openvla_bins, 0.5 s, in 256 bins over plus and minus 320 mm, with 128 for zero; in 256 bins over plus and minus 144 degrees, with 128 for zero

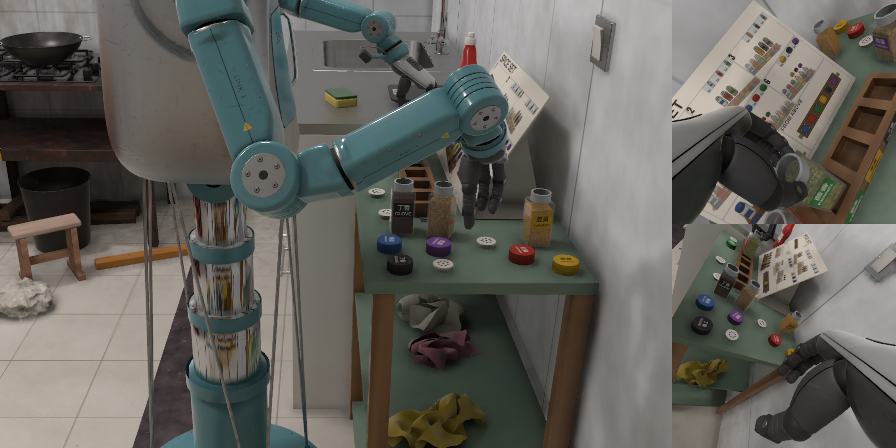R 210 -19 1177, -2 91 41, 49 -35 80, 54, tips 15 12 124, 21 81 126, 4 81 125. L 185 -246 1834, -2 91 42, -93 -17 33, 30, tips 15 -23 124, 22 -69 126, 4 -68 125. Base. Camera 680, 1 -91 -41

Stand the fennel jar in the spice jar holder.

128 128 128 128 128 128 143 128 128 128 128 128 128 128 128 128 128 131 129 127 125 127 41 127 128 128 128 128 128 128 128 128 128 128 128
